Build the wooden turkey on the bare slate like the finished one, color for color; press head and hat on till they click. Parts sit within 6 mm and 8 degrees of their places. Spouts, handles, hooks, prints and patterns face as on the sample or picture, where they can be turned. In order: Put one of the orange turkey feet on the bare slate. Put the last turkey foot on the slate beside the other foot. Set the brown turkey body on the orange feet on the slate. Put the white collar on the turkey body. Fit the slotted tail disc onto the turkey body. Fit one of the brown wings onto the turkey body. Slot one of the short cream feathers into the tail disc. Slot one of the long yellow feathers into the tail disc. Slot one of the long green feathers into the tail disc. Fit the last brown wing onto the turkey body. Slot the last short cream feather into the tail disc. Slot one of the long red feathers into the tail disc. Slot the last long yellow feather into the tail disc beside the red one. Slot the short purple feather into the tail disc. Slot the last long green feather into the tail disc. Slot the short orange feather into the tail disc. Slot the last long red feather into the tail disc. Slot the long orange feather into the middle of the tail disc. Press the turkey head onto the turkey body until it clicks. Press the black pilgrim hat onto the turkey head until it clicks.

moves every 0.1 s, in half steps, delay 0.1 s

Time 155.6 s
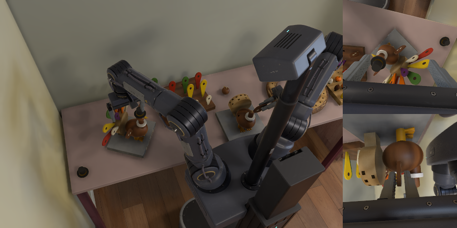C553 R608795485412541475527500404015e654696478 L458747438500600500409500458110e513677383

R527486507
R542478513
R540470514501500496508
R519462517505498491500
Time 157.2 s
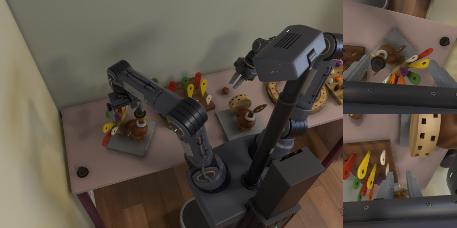C553 R569780507462591486541503409023e637683467 L458747438500600500409500458110e513677383

R423546526511496468500
R432554525511496470500
R445558519509496475500
R462554512508496484500
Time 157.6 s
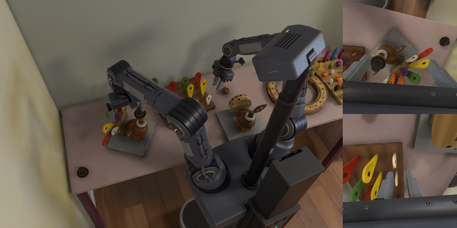C553 R553792513484598492545500411023e616689481 L458747438500600500409500458110e513677383

R479544505505498491500
R494530500
R501518498
hold
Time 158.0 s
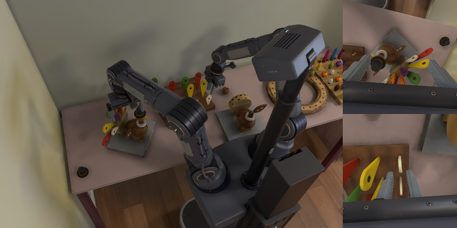C553 R550799514488599494546500411023e609692484 L458747438500600500409500458110e513677383

R503502499
hold
hold
hold
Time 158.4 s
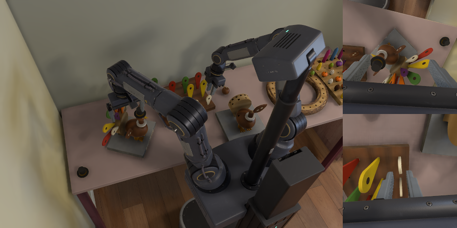C553 R550799514488599494546500411023e609692484 L458747438500600500409500458110e513677383

hold
R503498499
hold
hold
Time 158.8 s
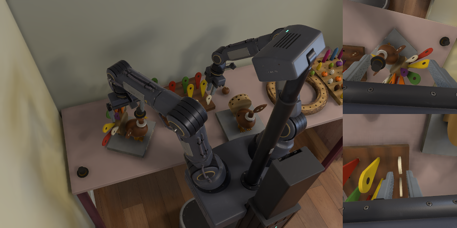C553 R550799514488599494546500411023e609692484 L458747438500600500409500458110e513677383

hold
hold
hold
hold
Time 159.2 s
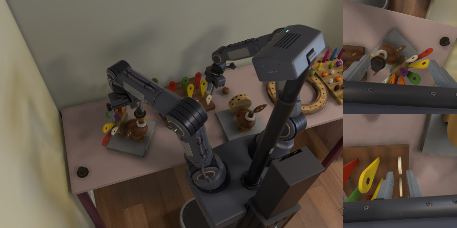C553 R550799514488599494546500411023e609692484 L458747438500600500409500458110e513677383

hold
hold
hold
hold
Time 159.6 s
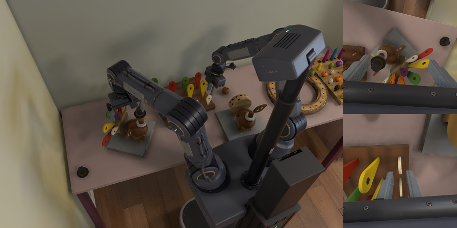C553 R550799514488599494546500411023e609692484 L458747438500600500409500458110e513677383

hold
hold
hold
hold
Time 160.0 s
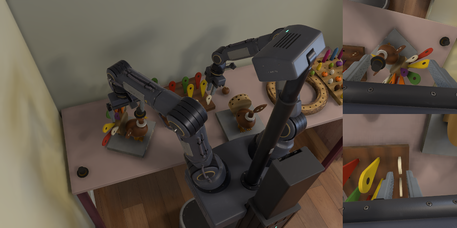C553 R550799514488599494546500411023e609692484 L458747438500600500409500458110e513677383

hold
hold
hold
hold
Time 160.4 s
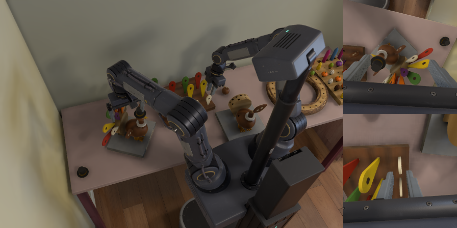C553 R550799514488599494546500411023e609692484 L458747438500600500409500458110e513677383

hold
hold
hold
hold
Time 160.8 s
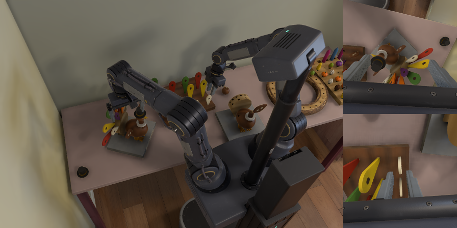C553 R550799514488599494546500411023e609692484 L458747438500600500409500458110e513677383

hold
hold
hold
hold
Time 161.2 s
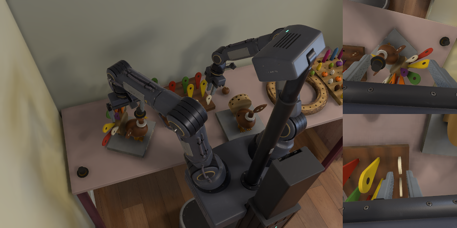C553 R550799514488599494546500411023e609692484 L458747438500600500409500458110e513677383

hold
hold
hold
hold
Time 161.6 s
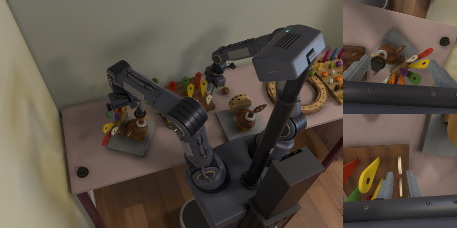C553 R550799514488599494546500411023e609692484 L458747438500600500409500458110e513677383

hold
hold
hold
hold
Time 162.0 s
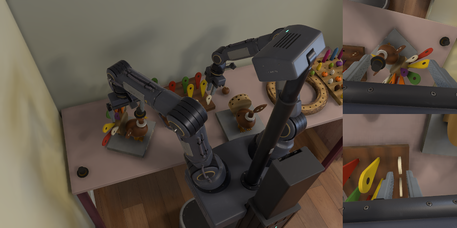C553 R550799514488599494546500411023e609692484 L458747438500600500409500458110e513677383

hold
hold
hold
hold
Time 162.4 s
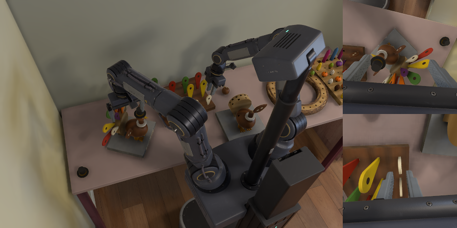C553 R550799514488599494546500411023e609692484 L458747438500600500409500458110e513677383

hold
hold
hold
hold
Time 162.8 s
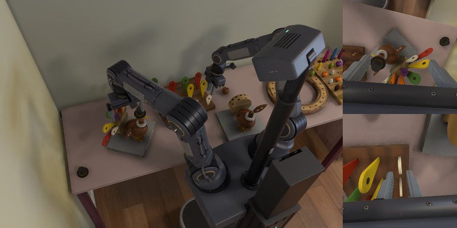C553 R550799514488599494546500411023e609692484 L458747438500600500409500458110e513677383

R501504498
R501512498500502500500
R499526497500504500500
R497534497500504500500
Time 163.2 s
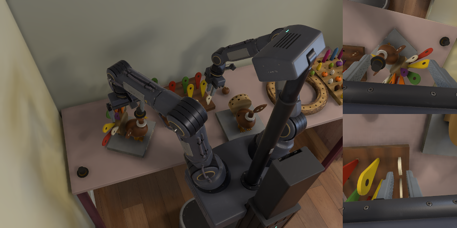C553 R550803513488599494545500410023e608693485 L458747438500600500409500458110e513677383

R497538497500504500500
R499536497500504500500
R499528496500504500500
R499518497
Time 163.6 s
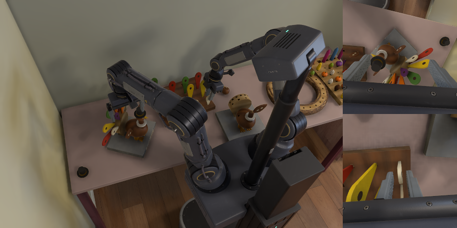C553 R549810513488599494542499409023e604696488 L458747438500600500409500458110e513677383

hold
hold
R501498498502502501476
hold
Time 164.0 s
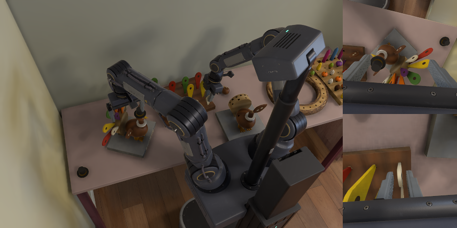C553 R549811513488599494541500409023e603697488 L458747438500600500409500458110e513677383

R503498499500500500500
hold
hold
hold
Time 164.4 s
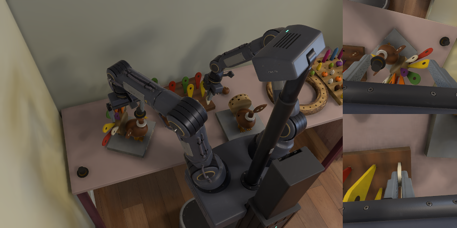C553 R549811513488599494541500409006e603697488 L458747438500600500409500458110e513677383

hold
R501488498
R503474499e507488487
R504452499499500502500e518478479
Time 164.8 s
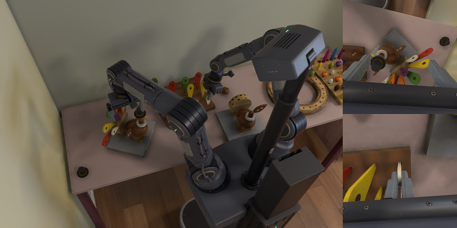C553 R549809513488599495541500409005e604695487 L458747438500600500409500458110e513677383

R510432497498500506500
R523414495495502513500
R539406492493504521500
R549408492490504528500
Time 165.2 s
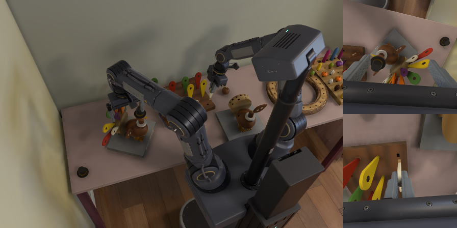C553 R553791512478597492539501408005e618688480 L458747438500600500409500458110e513677383

R556410490489504532500
R567424490489504532500
R576438489488504534500
R587452488487504536500
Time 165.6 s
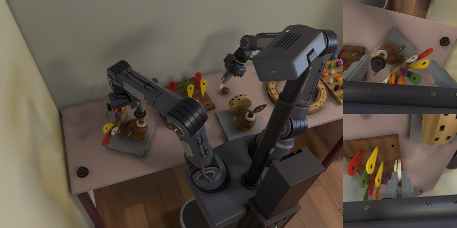C553 R568774510454588486536503407005e639684467 L458747438500600500409500458110e513677383

R594466486488504534500
R600480486486504533500
R598494488487504531500
R598504488487504531500
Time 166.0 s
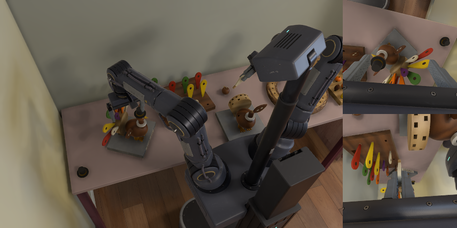C553 R587769508435574481532503405005e645682458 L458747438500600500409500458110e513677383

R598512488489502532500
R593526488489502532500
R589540489486502533500
R572548489488502530500
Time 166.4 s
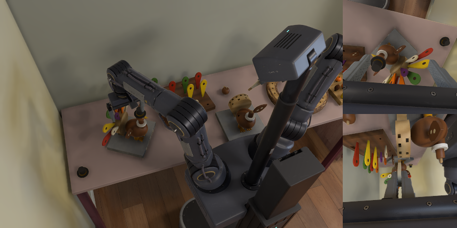C553 R607774505418553477528502404005e649685462 L458747438500600500409500458110e513677383

R551548488490502522500
R519540488493500513500
R492532487497500508500
R479520488
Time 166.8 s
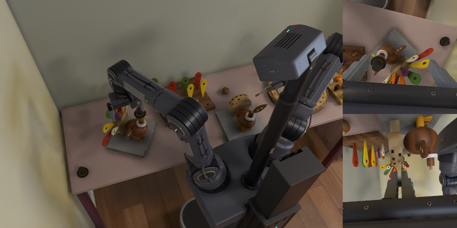C553 R615784503411538475527500404005e656696477 L459747438500600500409500458110e513677383

R480514491500500500500
R489506494
hold
hold
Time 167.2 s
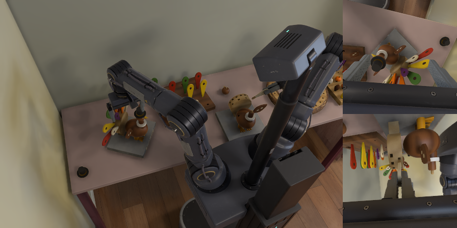C553 R613786502411538475527500404005e656696478 L458747438500600500409500458110e513677383

hold
hold
R499500497
hold
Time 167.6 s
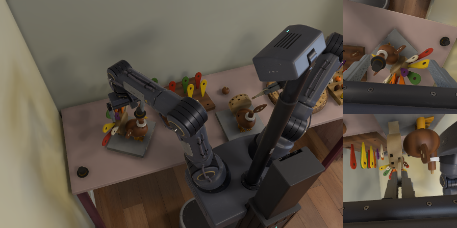C553 R613786502411538475527500404005e656696478 L458747438500600500409500458110e513677383

R499498497
R499498497
hold
hold
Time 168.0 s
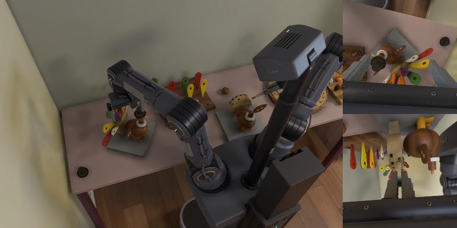C553 R612786502411538475527500404005e656696478 L458747438500600500409500458110e513677383

hold
hold
hold
hold
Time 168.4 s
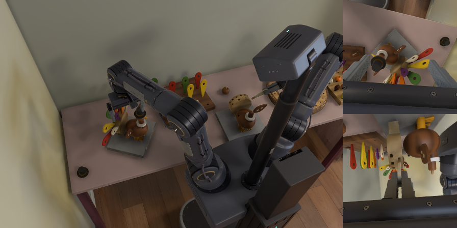C553 R612786502411538475527500404005e656696478 L458747438500600500409500458110e513677383

hold
hold
R496500499
R492502497501498498500
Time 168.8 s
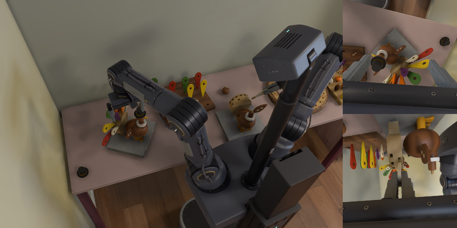C553 R612786502411538475527500404005e656696478 L458747438500600500409500458110e513677383

R491504497
R491504497
R491504495
R491502495
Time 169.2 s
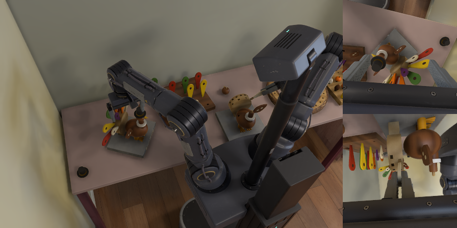C553 R610787501411538474528500404005e655696479 L458747438500600500409500458110e513677383

R491500495501498498500
R489502494
R487504493
R501498498500500500500
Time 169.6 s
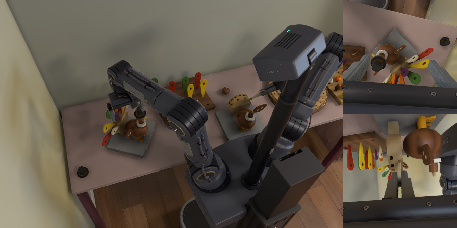C553 R608787501411538474529500404005e655696479 L459747438500600500409500458110e513677383

R504500499501500498500
hold
R501498498
hold
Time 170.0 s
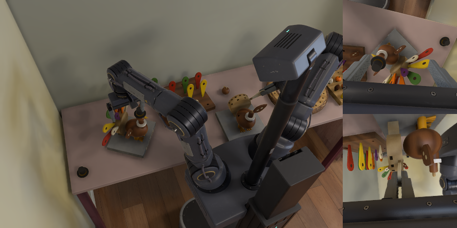C553 R609787501412539474529500404005e655696479 L458747438500600500409500458110e513677383

hold
hold
hold
hold
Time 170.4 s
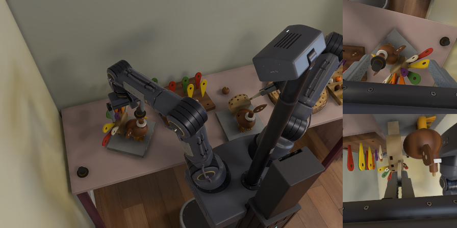C553 R609787501412539474529500404005e655696478 L458747438500600500409500458110e513677383

hold
hold
hold
hold
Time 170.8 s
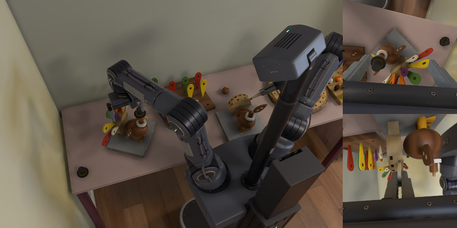C553 R609787501412539474529500404005e655696478 L458747438500600500409500458110e513677383

hold
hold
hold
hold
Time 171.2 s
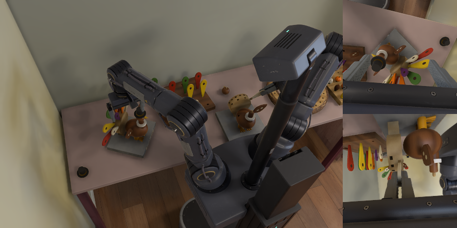C553 R609787501412539474529500404005e655696478 L458747438500600500409500458110e513677383

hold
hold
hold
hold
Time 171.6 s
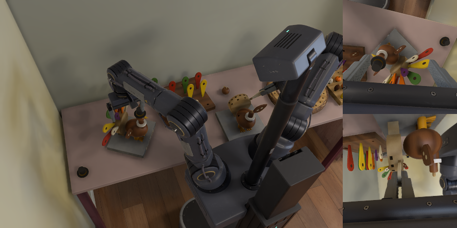C553 R609787501412539474529500404005e655696478 L458747438500600500409500458110e513677383

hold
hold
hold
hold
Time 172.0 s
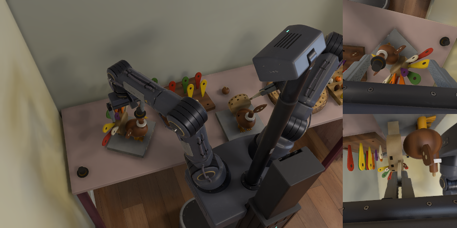C553 R609787501412539474529500404005e655696478 L458747438500600500409500458110e513677383

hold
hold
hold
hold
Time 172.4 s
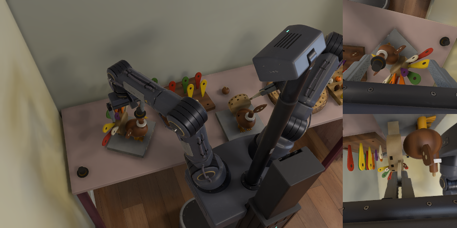C553 R609787501412539474529500404005e655696478 L458747438500600500409500458110e513677383

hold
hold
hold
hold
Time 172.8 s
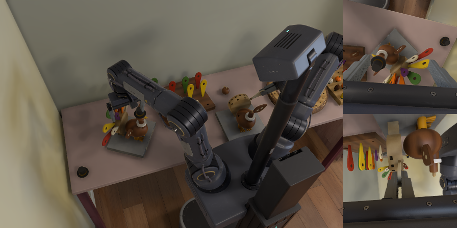C553 R609787501412539474529500404005e655696478 L458747438500600500409500458110e513677383

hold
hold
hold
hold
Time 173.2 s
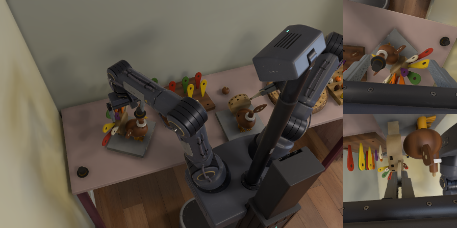C553 R609787501412539474529500404005e655696478 L458747438500600500409500458110e513677383

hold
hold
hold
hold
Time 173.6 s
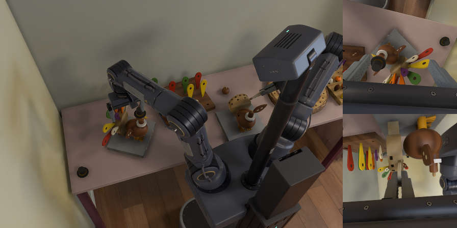C553 R609787501412539474529500404005e655696478 L458747438500600500409500458110e513677383

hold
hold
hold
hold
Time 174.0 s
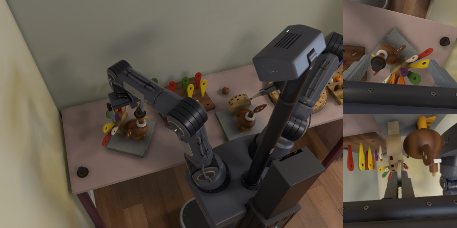C553 R609787501412539474529500404005e655696478 L458747438500600500409500458110e513677383

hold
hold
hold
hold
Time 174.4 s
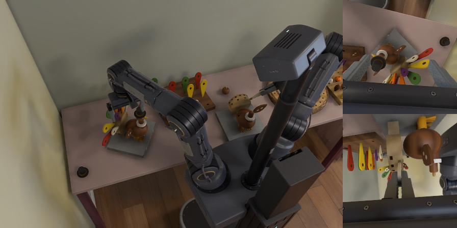C553 R609787501412539474529500404005e655696478 L458747438500600500409500458110e513677383

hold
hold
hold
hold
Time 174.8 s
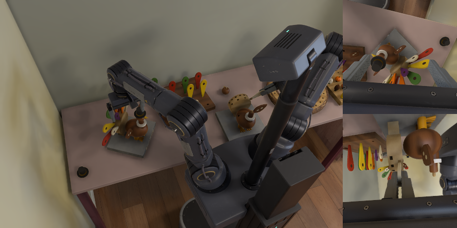C553 R609787501412539474529500404005e655696478 L458747438500600500409500458110e513677383

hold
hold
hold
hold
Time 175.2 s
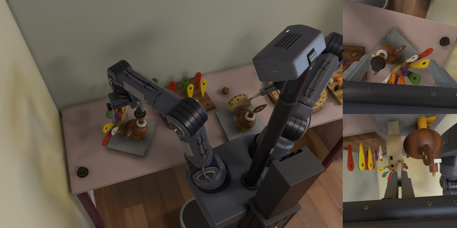C553 R609787501412539474529500404005e655696478 L458747438500600500409500458110e513677383

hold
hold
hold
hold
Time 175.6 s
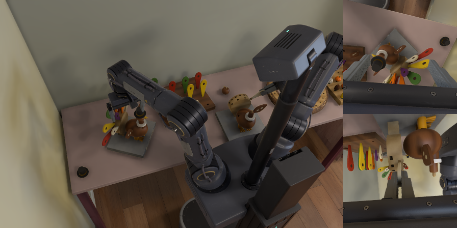C553 R609787501412539474529500404005e655696478 L458747438500600500409500458110e513677383

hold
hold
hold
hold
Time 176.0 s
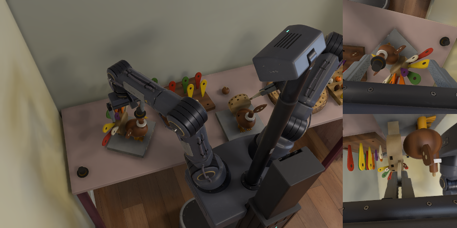C553 R609787501412539474529500404005e655696478 L458747438500600500409500458110e513677383

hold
R501498498501502498500
R501496496502502494500
R498496495
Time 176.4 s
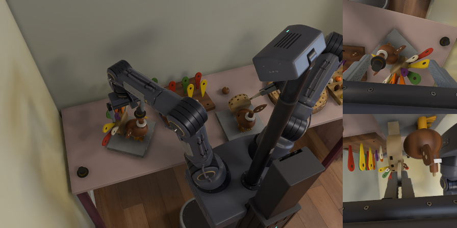C553 R609787501412541475528500404005e655695477 L458747438500600500409500458110e513677383

R493500495503500499500
R491504495
R491508495
R503500499
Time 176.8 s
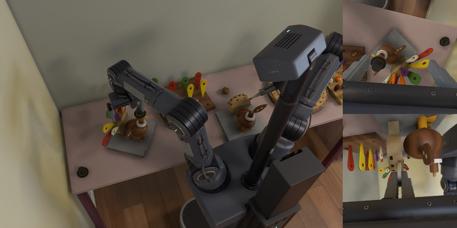C553 R608787500412540475528501404005e655695477 L459747438500600500409500458110e513677383

hold
hold
hold
hold
